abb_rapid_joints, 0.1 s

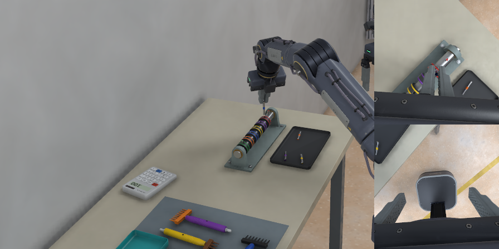R joints -31 30 2 85 -18 77 38, 444 -34 250, 0 0 -100, 0 -100 0, 110. L joints -2 57 1 49 -20 53 -4, 734 203 138, 40 -7 -92, -19 -98 0, 6. Torso joints 539. Camera -886 1056 1032, 83 -30 -47, -38 -92 -9
T_ROB_R: MoveAbsJ [-30.8,29.5,1.6,85.4,-18.2,76.8,38.4], vmax, fine, tool0;
T_ROB_R: g_MoveTo 110.0;
T_ROB_L: MoveAbsJ [-1.7,56.7,0.7,48.6,-19.7,52.5,-4.0], vmax, fine, tool0;
T_ROB_L: g_MoveTo 5.7;
Set_torso [539.3];

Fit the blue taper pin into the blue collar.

T_ROB_L: MoveAbsJ [-1.0,54.7,0.8,51.0,-19.6,52.0,-4.5], vmax, fine, tool0;
T_ROB_L: g_MoveTo 0.0;
